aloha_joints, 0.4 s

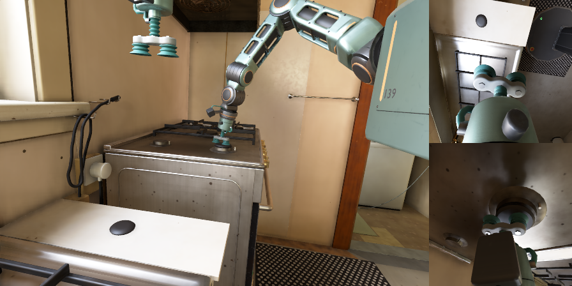R joints 137 37 -2 113 23 -2 81, 487 -459 135, 22 -11 -97, -87 44 -24, 0. L joints 146 2 42 96 34 -48 91, 524 45 365, 4 -6 -100, -99 11 -5, 40. Torso joints 731. Camera 364 379 304, 17 -97 -20, -98 -18 5
[2.544, 0.032, 0.727, 1.679, 0.594, -0.841, 1.582, 1.00, 2.391, 0.651, -0.035, 1.965, 0.409, -0.030, 1.409, 0.00, 0.731]

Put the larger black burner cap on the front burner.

[2.545, 0.033, 0.727, 1.680, 0.593, -0.840, 1.582, 1.00, 2.395, 0.652, -0.036, 1.978, 0.408, -0.002, 1.413, 1.00, 0.731]
